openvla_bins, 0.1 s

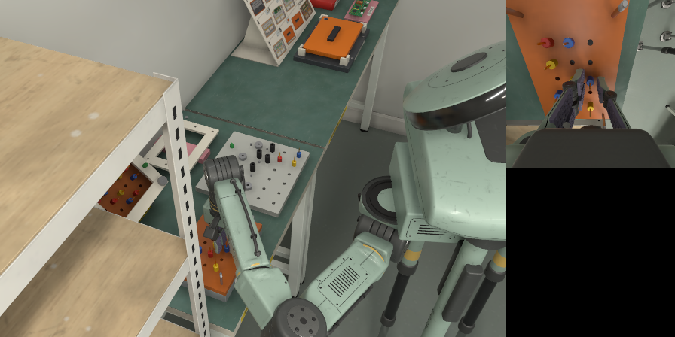R -64 184 1294, 0 71 71, 92 28 -28, 21. Base. Camera 1094, 0 -71 -71

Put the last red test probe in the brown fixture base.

129 118 120 128 128 128 44 128 128 128
